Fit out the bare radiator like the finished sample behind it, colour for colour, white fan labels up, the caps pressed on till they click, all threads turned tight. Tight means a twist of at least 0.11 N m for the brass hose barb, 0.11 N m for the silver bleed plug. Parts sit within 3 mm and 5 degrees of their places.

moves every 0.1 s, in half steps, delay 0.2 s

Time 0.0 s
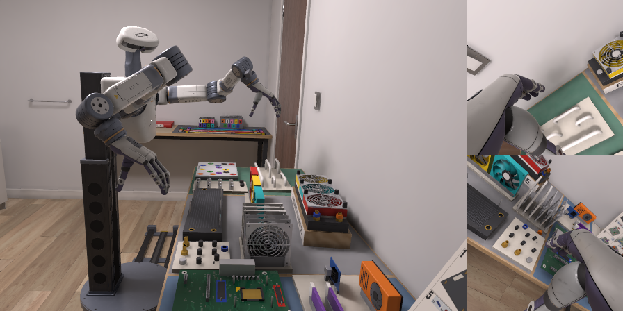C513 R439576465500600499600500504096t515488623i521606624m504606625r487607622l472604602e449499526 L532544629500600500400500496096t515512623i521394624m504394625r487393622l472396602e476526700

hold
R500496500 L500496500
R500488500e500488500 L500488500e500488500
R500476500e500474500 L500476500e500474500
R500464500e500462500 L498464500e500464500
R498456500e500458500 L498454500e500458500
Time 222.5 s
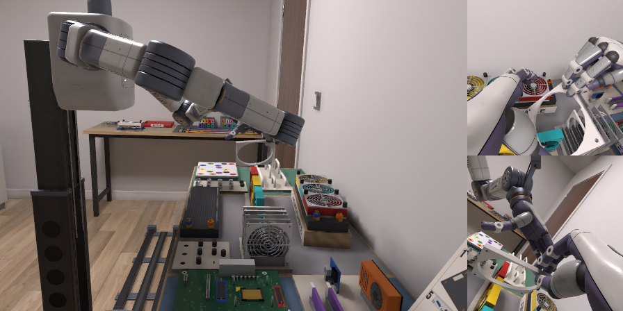C513 R523551511498571570498430571001t514538624i524553626m506555626r490542556l478542551e462504426 L514555525503571430400500496096t516535608i521371608m504371609r488371605l469376584e448546628

Rt503518494i497489495r500501499
R500502498
hold
R500502498
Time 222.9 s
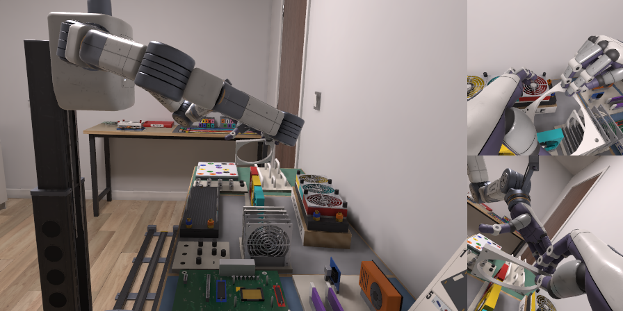C513 R523551511497571570498429571001t514537625i524553626m506555626r490543556l478542551e462504426 L514555525503571430400501496096t516535608i521371608m504371609r488371605l469376584e447546628

R498502500
hold
hold
L500504498498498498500t499499501i500501501m500500501l501501502
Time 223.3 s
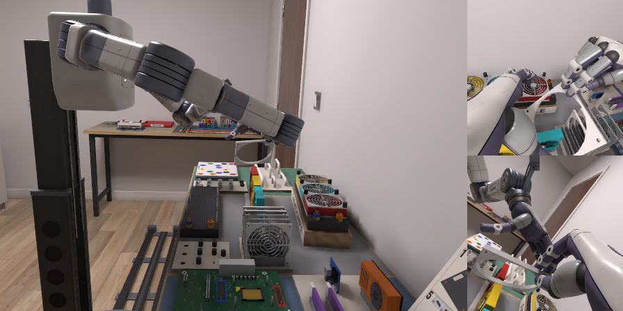C513 R523551511497571570498430571001t514537625i524553626m506555626r490543556l478542551e462504426 L514555525503571430400501496096t516535608i521371608m504371609r488371605l469376584e447546628

L499518488492492490500t499495504i500505504m500504504r500504504l502505505
L497530474485488485500t500495504i500505504m500505504
L498536464488490489500t500496503i500505504m500505504r500504504e469544465
L502534464494494494500t500498502i500504504m500505504r500504504l500501501e486528465
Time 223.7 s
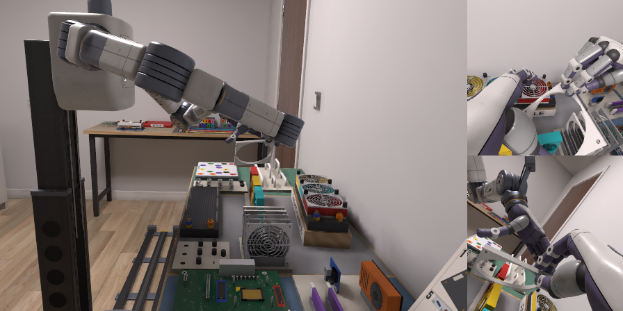C513 R523551511497571570498430571001t514537625i524553626m506555626r490543556l478542551e462504426 L514558522511566426401506491096t515531611i521375611m504374612r488373608l471380589e443551625

L503524476t500498502i500504504m500505504r500505504l500501501
Lt500501500i500505504m500505504r500505504
Lt500504497i500507505m500505504r500506504l501501501
Li500507504m500505503r500505504
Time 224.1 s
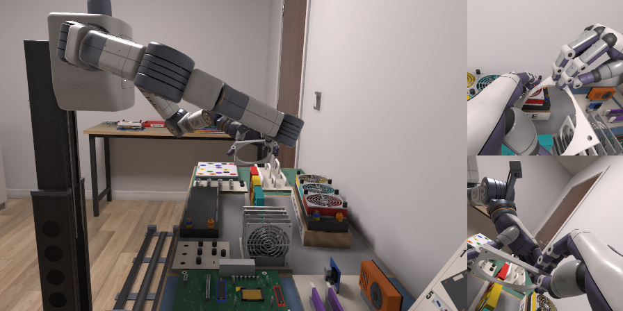C513 R523551511497571570498429571001t514537625i524553626m506555626r490543556l478542551e462504426 L514563517515564425401509488096t515529613i521381616m504380617r488379613l471381590e441555620

Rt504518493 Li500508504m500506503r500505503l500501501
Li500503501m500505503r500505503l500501501
Lm500505503r500506503l499497497
R502500500 Lm500504503r500505503
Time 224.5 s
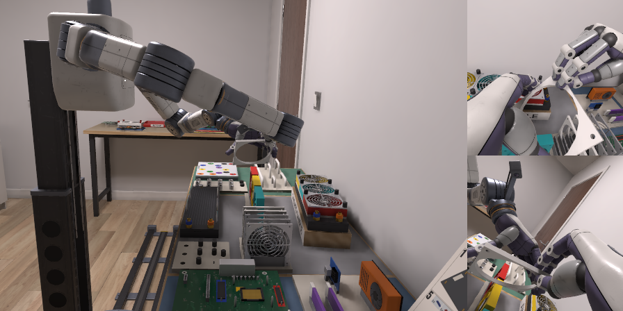C513 R523551511497571570498430571001t515537625i524553626m506555626r490543556l478542551e462504426 L514563517515564425401509488096t515533610i521388620m504387621r488386617l471382591e441555620

Li500499500m500505503r499504503
Lm500505502r499504502l499497497
Lm500506501r500506501
Lt500498501i500503501m500501500r500504501l499497497
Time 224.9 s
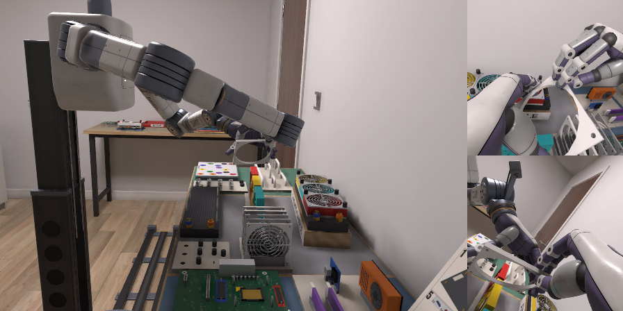C513 R523551511497571570498430571002t515537625i524553626m506555626r490543556l478542551e462504426 L514563517515564425401508488096t515533610i521386620m504393625r487391621l470379587e441555620

Lt500495504i500505502m500501500
Lt500492505i500506502m500501500r500502501
Lt500493504i500505502m500502500l500501501
Lt500493504i500507503m500505501
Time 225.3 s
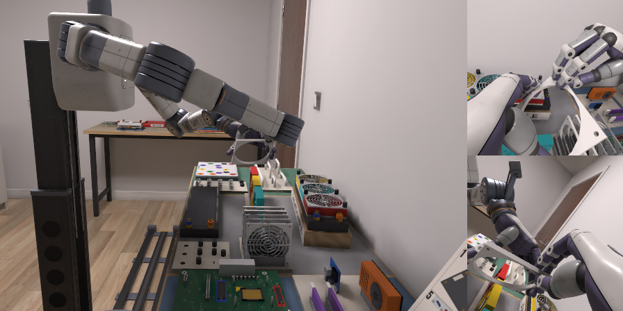C513 R523551511497571570498430571002t515537625i524553626m506555626r490543556l478542551e462504426 L514563517515564425401509488096t515528614i521390621m504395625r487395622l469376584e441555620

Lt500494503i500509504m500507501
Ll500499499
Lt498496501
Lr501503501
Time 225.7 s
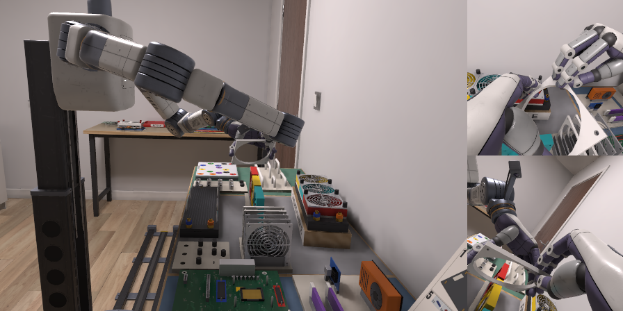C513 R523551511497571570498430571002t514537625i524553625m506555626r490543556l478542551e462504426 L514563517515564425401509488096t516523617i521388621m504395625r487394622l469376585e441555620

Rt503512496i498493497m500495497
Rt501503499i500498499m500499499 Lt498499500i500510504l500501501
Rt500499500i500502500m500502500
Rt500497500i500504500m500504500
Rt500494500i501508500m500507500r500500501l500500501 Lt497499500i500512504l500499499
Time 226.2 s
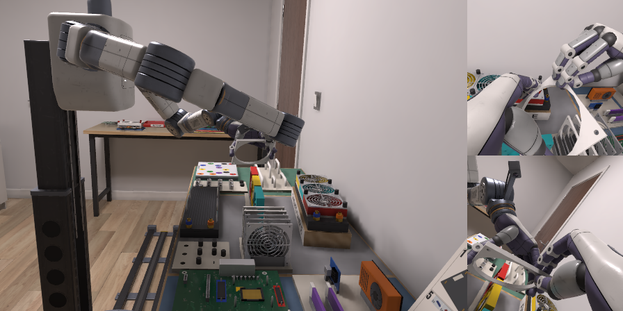C513 R523551511497571570498430571004t514535625i524553625m506556626r490543556l478542551e462504426 L514563517515564425401509488096t516523617i521388621m504395625r488394622l469377586e441555620

Rt501495499i500508500m500505500r500499504l500498504
Ri499505500r500497505l500499503
Rt501500500r500498506l501498505
R500496494t500502500r500499503l500500503
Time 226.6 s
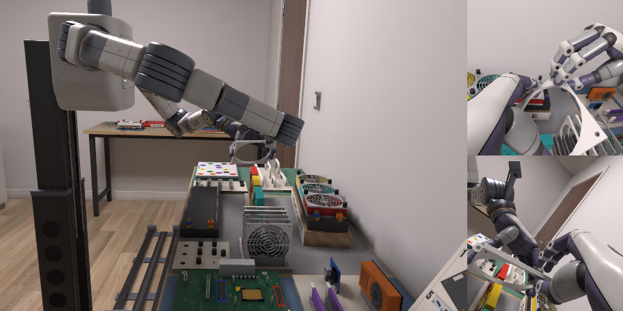C513 R523551511497571570498429571017t515530624i524562625m506562626r490541559l478540554e462504426 L514563517515564425401509488096t515524617i521389622m504395625r488394622l469376584e441555620

R501482480r500500502l500500503
R503470466498500498500r500500502l500500502 L494506506504500500500
R504474454490500498500 L473524523518502503500t499498500i500509503r500503501l500501501
R504492452478500499500r500500502l501500501 L452540540530502505500
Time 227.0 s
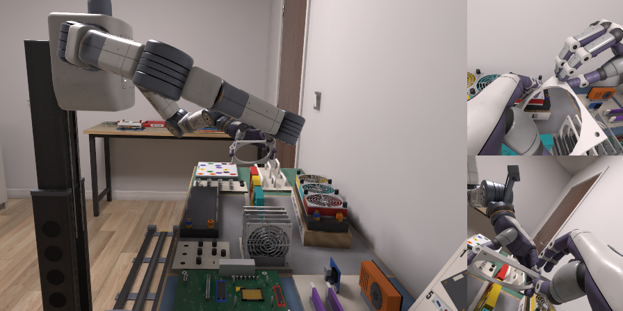C513 R523548507498571570498430571015t515531624i523562625m506562626r490540563l478540558e461502424 L514564518515565425401509488096t515524617i521389622m504395625r488394622l469376584e441555620

R508520462470500499500r500500502l501500501 L442550552536502504500
R511542474464500500500 L438552555538502506500i499511504l500499499
R511554480462500500500l500499501 L440552553536502506500e485490533
R513554481462500500500 L440554551538502506500
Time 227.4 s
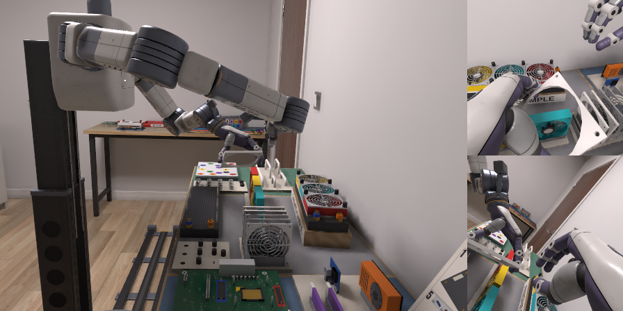C513 R525551498498584554497446584015t515532624i523562625m506562626r490540566l479540559e461496422 L502574528511582443401507491096t516524616i521389622m504396625r487395622l469376585e437555627

R511556480462500500500 L440554551538502506500i500510503
R511554480462500498500 L438552551538504506500
R509556482462500498500 L440554551538504506500
R511560482462500500500e527480533 L440556551538502506500t497498501m501506501l500501501
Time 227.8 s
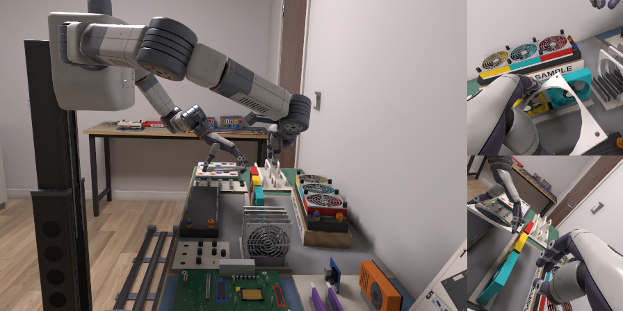C513 R527564493499596529497471596015t515532624i523562625m506562626r490540566l479539560e464492426 L489586540506595468400505495096t516524616i521390622m504396625r487395622l469376585e433554633

R511572482464500500500 L440558551536502506500e486502511
R511578486468500497500 L448560546534502507500
R506576492482500499500 L465562531524502505500i500510503l500499499
R500564496 L481556515512500503500
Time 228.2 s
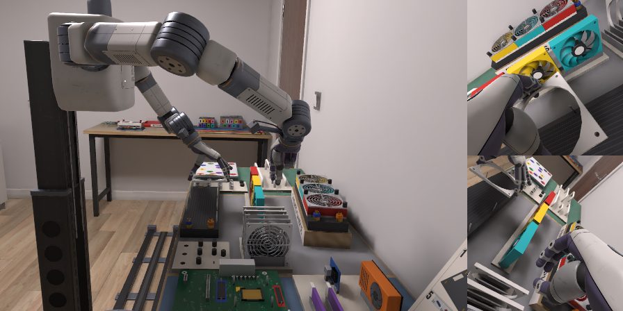C513 R530579488500600503497497600015t515532624i523562625m506562626r490540566l479539560e470491434 L476598552502600494400502497096t515524617i521390622m505396626r488395622l469377586e429554635

R500536498 L492530502504500502500
R500510500 L498508498
L500500500
hold
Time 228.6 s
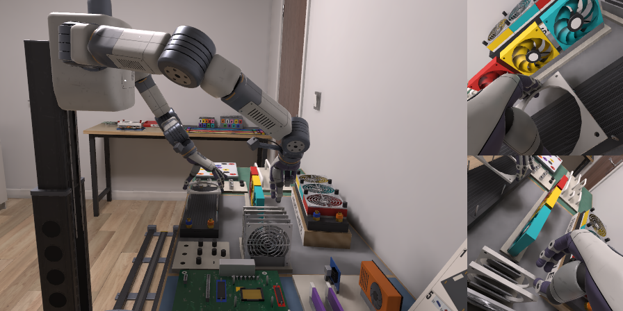C513 R530588487500600501497499600015t515532624i523562625m506562626r490540566l479539560e471496437 L473606554500600500400500497096t515524617i521390622m505396626r488395622l469376585e427556635

R500500500498500500500 Lt499498500i499509503l500501501
hold
R500512500 L500502498500506498500
R498528500 L500506498500512498500l500499499
